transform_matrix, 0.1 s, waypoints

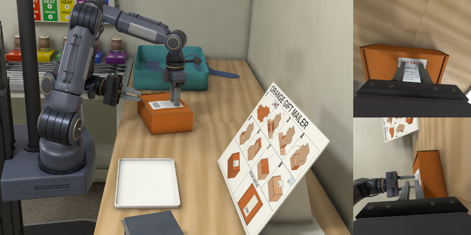R 336 -15 111, 88 -44 -15, -15 4 -99, 13. L 473 -23 90, 2 0 -100, 7 -100 0, 36. Base. Camera 83 -1623 677, 22 90 -37, 97 -23 3
right matrix: -0.441 -0.149 0.885 0.336 -0.897 0.038 -0.441 -0.015 0.032 -0.988 -0.151 0.111; gripper: 0.013
left matrix: 0.997 0.071 0.023 0.473 0.071 -0.997 0.001 -0.023 0.023 0.001 -1.000 0.090; gripper: 0.036
base: 0.000 0.000 0.000

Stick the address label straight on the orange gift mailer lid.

right matrix: -0.444 -0.148 0.884 0.323 -0.896 0.039 -0.443 -0.018 0.031 -0.988 -0.150 0.115
left matrix: 0.997 0.071 0.024 0.473 0.071 -0.997 0.000 -0.023 0.024 0.001 -1.000 0.089
base: 0.000 0.001 0.000
